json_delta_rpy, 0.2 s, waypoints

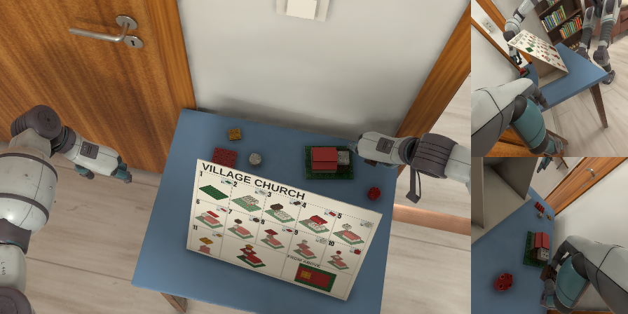R 680 -329 71, 21 -20 -96, 69 73 0, 14, tips 25 34 134, 26 80 136, 9 56 79. L 810 339 95, 0 0 -100, 40 92 0, 50, tips 21 -10 153, 21 -106 155, 9 -54 93. Base. Camera 227 138 1449, 37 -8 -93, -28 -96 -2

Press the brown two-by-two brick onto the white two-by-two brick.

{"right": {"position": {"x": 9.0, "y": 13.0, "z": 0.0}, "rotation": {"roll": 0.0, "pitch": 0.1, "yaw": -15.4}, "grip": 0.00, "thumb": {"thumb_x": 0.9, "thumb_y": 12.6, "thumb_z": -5.5}, "index": {"index_x": 2.7, "index_y": -15.5, "index_z": -7.5}, "middle": {"middle_x": 0.0, "middle_y": -0.1, "middle_z": 0.2}}, "left": {"position": {"x": 1.1, "y": -0.4, "z": 0.8}, "rotation": {"roll": 0.0, "pitch": -0.1, "yaw": 0.0}, "thumb": {"thumb_x": -0.2, "thumb_y": 0.3, "thumb_z": 0.1}, "index": {"index_x": 0.5, "index_y": -0.3, "index_z": 0.0}, "middle": {"middle_x": 0.0, "middle_y": 0.2, "middle_z": -0.7}}, "base": {"forward": -0.1, "left": 0.1, "turn_left": 0.0}}
